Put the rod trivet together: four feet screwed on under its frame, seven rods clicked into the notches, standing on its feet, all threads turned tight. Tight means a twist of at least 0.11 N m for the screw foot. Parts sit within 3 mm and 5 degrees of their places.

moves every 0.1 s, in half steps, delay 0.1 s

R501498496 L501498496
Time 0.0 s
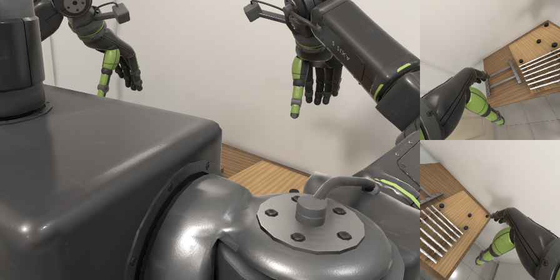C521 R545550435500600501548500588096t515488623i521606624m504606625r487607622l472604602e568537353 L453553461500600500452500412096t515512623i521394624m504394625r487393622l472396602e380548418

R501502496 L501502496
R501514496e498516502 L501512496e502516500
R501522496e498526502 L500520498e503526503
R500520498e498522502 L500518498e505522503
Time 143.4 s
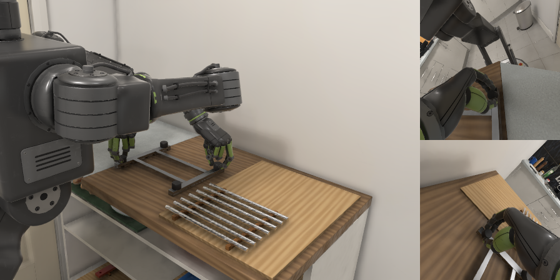C521 R508620516500600500591500458019t515531624i524565626m506564624r490543556l478541551e505550456 L438620522501600500535499594019t516471624i524438625m506436626r489457556l478458551e380548546

Rt502507498i499493498m500498499 Lt499494498i499503499m500504498
R500498498t501502500i500498500m500499500 L502498498t500498500i500501500m500501500
Rt500499500i500501500m500501500 Lt500501500i500499500m500499500
R500496498500498500500t500497500i500503500m500503500 Lt500503500i500497500m500497500
R500496498500490500500t500495500i500505500m500505500 L502498498500492500500t500505500i500495500m500495500
R503496497500456500500t500494500i500506499m500506500r500498504l500500503e525482481 L501498496500456500500t499507500i500492500m500494500r500502504l501502503
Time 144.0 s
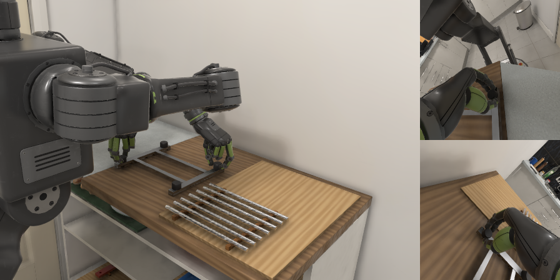C521 R508620516500600500591500458022t515529624i524566626m506565624r490543556l478541551e505550456 L439620522501600501535499594021t516472624i524437626m506435626r489457556l478458551e380548546

R503496495500420500500i500503499r500499504l500499503 L499496496500420500500t499503500i500494500l500501503
R501494494500400500500m501501501r500498507l501498506e557464445 L497494497500402500500i500497500m500498499r500502507l501502505e412494502
R499494496500396500500l500499504 L497494497500398500500m500500499r500500504l500501503
R501494496502398502500i500499500r500500503l500500503 L498494498500400500500r500500504
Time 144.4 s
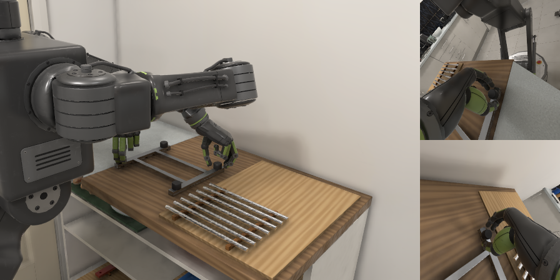C521 R508620516500600500600500498033t515523624i524572625m506571625r490542559l478541554e513545449 L439620523501600501495499600034t515478624i524429626m506429626r490459559l478459554e368547546

R501496496502398502500r500500502l500500502e548478430 L499496496500404500500l500500502e426480490
R503498497500398500500r500500502 L501496496500412500500r500500502
R502498498500400500500 L500496498500426498500r500500502l501500502
R503498497502408502500r500500501l501500501e522486454 L498496498500438498500
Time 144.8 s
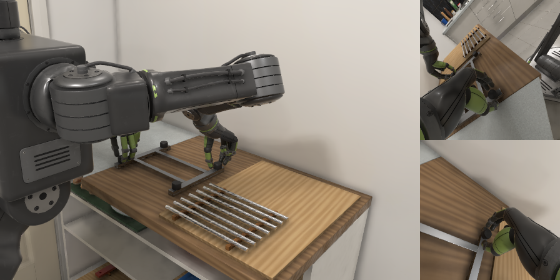C521 R508619516501600499566500575033t515523624i524571625m507571625r490541565l478540558e523540434 L438619523500600502425499566033t515477624i524429626m506429625r490459564l478461558e352543544

R503498497502418502500 L499496496500446500500r500501501l501500501
R502496498502432502500 L499498496498452500500
R504496501502444500500 L499498496498456500500l500500501
R504496501502454500500e503508495 L499498496500456500500
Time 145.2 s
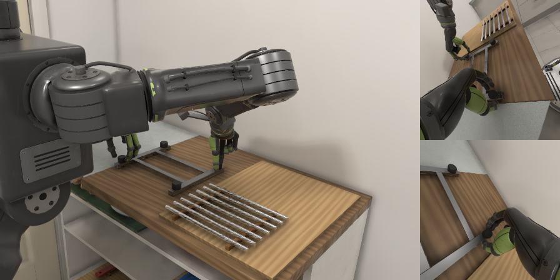C521 R508620516500600499509501600033t515523624i524571625m507571625r490541566l479540559e526536427 L438619523501600501405500530033t515477624i524429626m506429625r490460566l479461559e347540543

R500498500502460500500 L500498498502452500500
R500500498500458500500 L500498498500444500500
R500500498500456500500 L500500498500436500500
R500500498500450500500 L500500498500426500500e525532505
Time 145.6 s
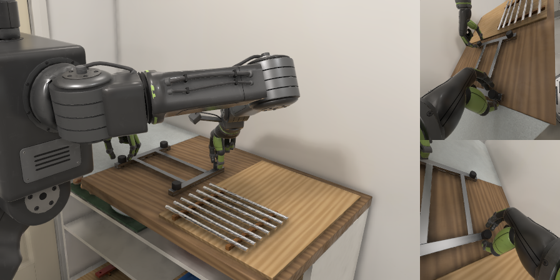C521 R509619516500600499477501597033t515523624i524571625m507571625r490541566l479540559e527540425 L438619522500600501400500494033t515477624i524429626m506429625r490460566l478461560e345545542

R500500498500442500500 L502500498502418500500
R500500498500432500500 L502500498502410500500
R500502498500424500500 L502500498500404500500
R498502500500414500500 L502502498500400500500e607544507
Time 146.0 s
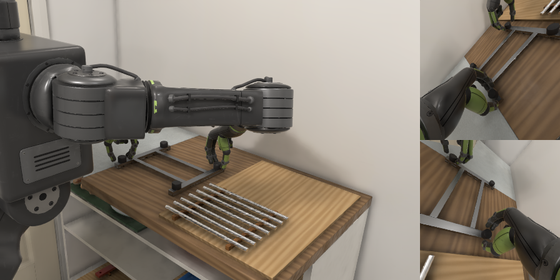C521 R509620516500600499439501579033t515523624i524571625m507571625r490541566l479540559e526551427 L439620522500600501421501439033t515477624i524429626m506429625r490460566l478461560e353553544

R498500500502414500500 L500502498502406502500
R497498497502444500500 L501500496502440502500
R499498496500478500500
L497498495
